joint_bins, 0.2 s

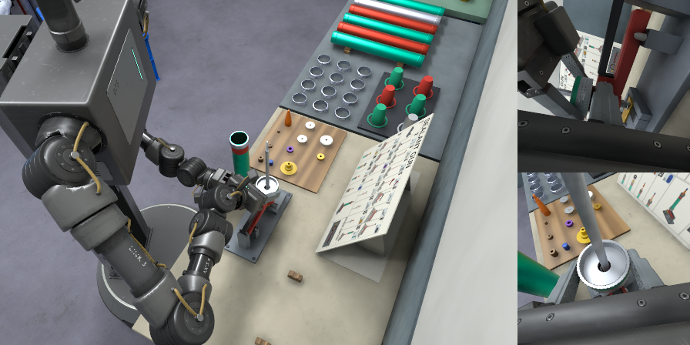R joints 44 38 -91 124 4 -49 -126, 446 -38 113, 58 60 -56, 73 -68 2, 66. L joints -22 -7 -34 99 5 7 73, 401 -55 79, 90 -43 0, 0 0 -100, 0. Torso joints 721. Base. Camera 472 -694 1109, -4 58 -82, 100 4 -2

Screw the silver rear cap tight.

123 124 127 129 146 117 118 139 128 128 128 127 128 128 128 0 128 128 128 128
